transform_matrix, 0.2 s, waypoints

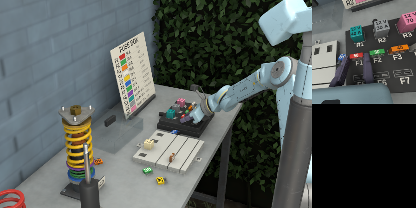R 743 -32 56, 61 55 -57, 67 -74 -1, 35. Base. Camera -517 670 819, 82 -37 -44, -40 -91 1
matrix: 0.427 0.671 0.607 0.743 0.378 -0.742 0.554 -0.032 0.821 -0.007 -0.570 0.056; gripper: 0.035
base: 0.000 0.000 0.000

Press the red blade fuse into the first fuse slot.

matrix: 0.427 0.670 0.607 0.743 0.381 -0.742 0.551 -0.032 0.820 -0.004 -0.573 0.056; gripper: 0.042
